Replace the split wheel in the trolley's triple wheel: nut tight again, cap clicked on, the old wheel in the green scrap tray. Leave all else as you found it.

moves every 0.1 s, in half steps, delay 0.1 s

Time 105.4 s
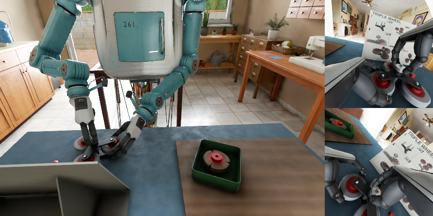C528 R444589365501600500522500402022t514526624i524563625m506563625e379541435 L457602371420557480475499597072t515495624i524409626m506407625e530554460

R496504500500602502500t503516496
R496504500500584502500e590526503
R498504502500558502500
R498504502500528502500
hold
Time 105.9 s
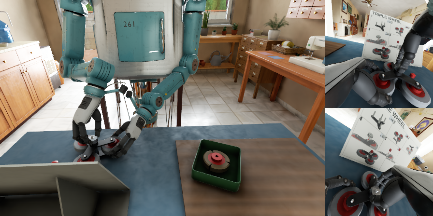C528 R443589365501600500452500412022t515526624i524563625m506563625e403552439 L457602371420557480475499597072t515495624i524409626m506407625e530554460

hold
Rt502512497i499495498m500495498
R498504500502494500500t501505499i500498499m500498499
R498504500500476500500t500499500i500501500m500501500
R498504500500454500500t500499500
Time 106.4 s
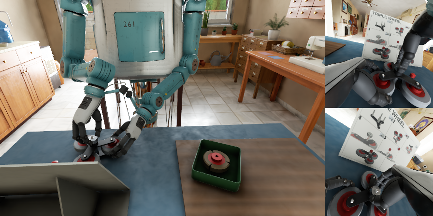C528 R443589365500600500454500411023t516525624i524563625m506563625e404552439 L457602371420557480475499597072t515495624i524409626m506407625e530554460

R500504500500428500500t499499500i500502500m500502500
R500502500500408500500t499498500i500502500m500503500
R500500500500400498500t499495500i500506500m500507500e394446473
R500498500500398498500i500509500m500507500
R500498500500398498500t500498500i500507500
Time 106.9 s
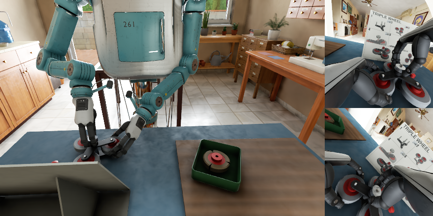C528 R443590365499600500526500404033t515521624i524568625m506569625e384545437 L457602371420557480475499597072t515495624i524409626m506407625e530554460

R500498500500400498500t500501500i500503500
R498498498500404498500
R498498498502406498500
R498498498502408498500
R500498498500408498500
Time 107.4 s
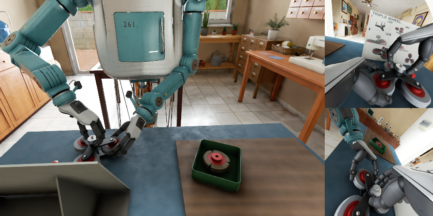C528 R443590365499600500588501452037t515521624i524573625m506572625e370528422 L457602371421557480475499597072t515495624i524409626m506407625e530554460

R502498500500406498500
R500498500500402498500
R500498500500400500500
R500500500500398500500
R500500500500410500500
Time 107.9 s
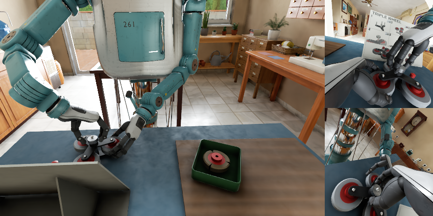C528 R443590365500600499589500546037t515521624i524573625m506572625e381524408 L457602371421557480475499597072t515495624i524409626m506407625e530554460

R500500500502428502500
R498500500500454502500
hold
R500500500500496502500
hold
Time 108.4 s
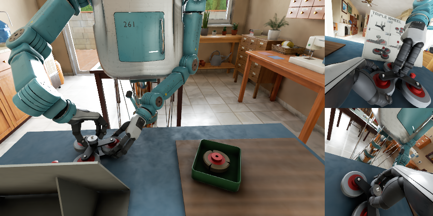C528 R443590365501600500560500580037t515521624i524573625m506572625e395522399 L457602371420557480475499597072t515495624i524409626m506407625e530554460

hold
Rt500505500i500495500m501496500
R498500500500502500500
R500500500500504500500t500505500i500495500m500496500
R500500500500504500500t500504500i500495500m500495500
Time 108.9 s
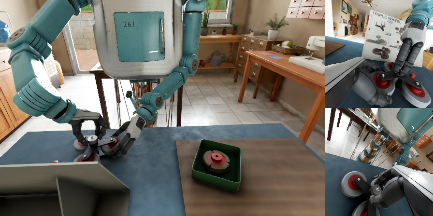C528 R443590365500600500560500580029t515525624i524569625m507569625e395522399 L457602371420557480475499597072t515495624i524409626m506407625e530554460

Rt500503500i500495500m500495500
R500500498500502500500t500503500i499500500m500501500
R500500498500504500500i499498499m500499499
R500500498500504500500t500508498i499496499m499495498
R500500500500518500500t501512497i499492498m499492498
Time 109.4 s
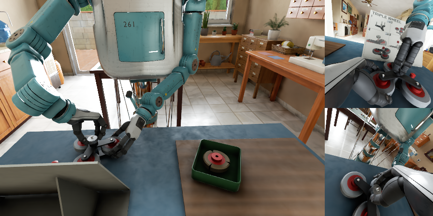C528 R443590365500600500562500578025t515527624i524567625m507568625e394522399 L457602371420557480475499597072t515495624i524409626m506407625e530554460

R500500500500540500500t501509497i499494498m500494498e462502518
R498500500500566500500t501509497i499494498m500494498
R498500500500590500500
R498500500500604500500t501511497i499493499m500494498
R498500502500608500500t501513497m500493498
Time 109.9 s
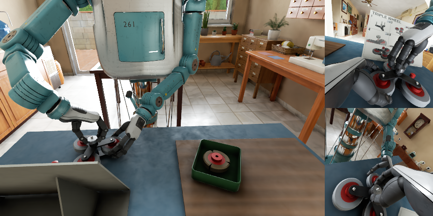C528 R443590365499600500594501534023t515528624i524566625m506567625e383524406 L457602371420557480475499597072t515495624i524409626m506407625e530554460

R498500502500604500500
R498502502500596500500i499493498
R498502502500592500500e474518554
R500502504498590500500
R500502504498592500500
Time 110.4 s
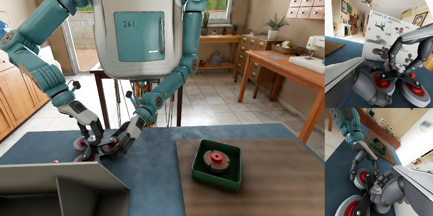C528 R443590365499600501585501447023t515529624i524566625m506567625e370526421 L457602371420557480475499597072t515495624i524409626m506407625e530554460

R500502502500600500500
R500502500500606500500
R500502500498608500500
R500502500498610502500
R500502500500610502500
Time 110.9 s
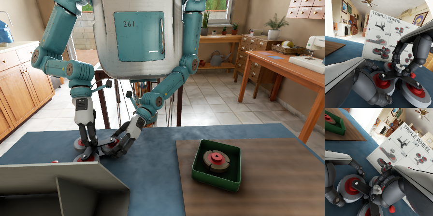C528 R443590365501600500508500400023t515528624i524565625m507566625e381542435 L457602371420557480475499597072t515495624i524409626m506407625e530554460

R500502500500608502500
R500502500500592502500
R502502502500570502500t503514496e580512489
R502502502502540502500
hold
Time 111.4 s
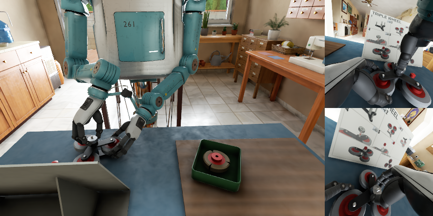C528 R443590365501600499434500425022t515528624i524565625m506566625e408552438 L457602371420557480475499597072t515495624i524409626m506407625e530554460

hold
Rt501511497i499495499m500494498
R500502500500494500500t500504499i500498499m500498499
R500502500500474500500t500499500i500501500m500501500
R500502500500450500500t500499500
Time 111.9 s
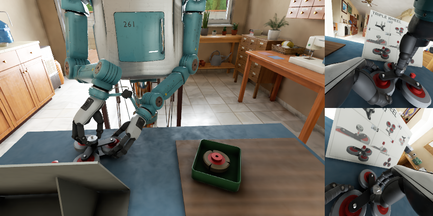C528 R443590365500600500435500424023t515528624i524566625m507567625e410552437 L457602371420557480475499597072t515495624i524409626m506407625e530554460

R498500500500422500500t500498500i500502500m500502500
R498500500500402500500t499498500i500503500m500503500e386468497
R498500502500392500500t499495500i500505500m500505500
R498498500500392498500t499495500i500505500
R498498500500392498500t500496500
